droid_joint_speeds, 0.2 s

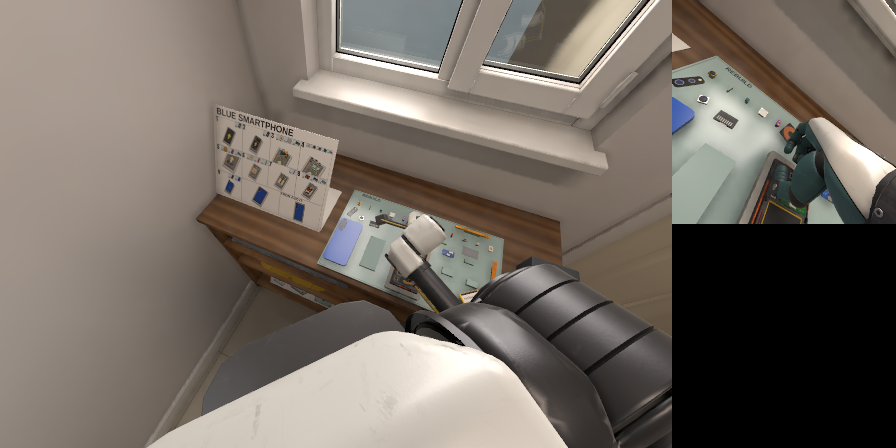R joints -22 23 118 -11 -73 60, 316 -386 44, 0 0 -100, 70 -72 0, 9, tips 17 29 106, 18 64 107, 6 43 73, -10 40 64, -21 39 58. Torso joints 380. Base. Camera 62 -32 708, 49 -21 -85, -39 -92 0

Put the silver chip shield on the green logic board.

[0.72, -0.22, -0.55, -0.04, -0.09, -0.33, 0.90, 0.004, 0.013, 0.003, -0.003, 0.007, 0.000, 0.000, 0.005, 0.000, 0.004, 0.000, 0.002, -0.002, 0.000, 0.000, 0.000, 0.000, 0.000, 0.00]
